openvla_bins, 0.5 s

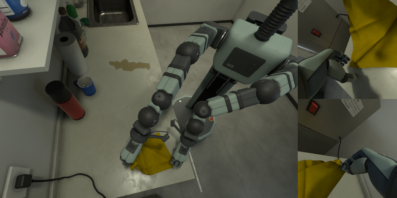R -70 236 554, -17 63 76, -50 60 -62, 0, tips 11 33 105, 15 43 106, 3 41 106, -10 38 102. L 121 269 682, -8 53 85, 39 -76 51, 45, tips 13 -11 104, 18 -68 105, 4 -68 105, -10 -69 102. Camera 755, 7 -49 -87

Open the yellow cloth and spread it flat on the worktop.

128 128 128 128 128 128 1 128 128 128 128 128 128 128 128 128 128 128 128 120 133 124 125 132 138 143 128 128 128 128 128 128 128 128 128 128 128 128
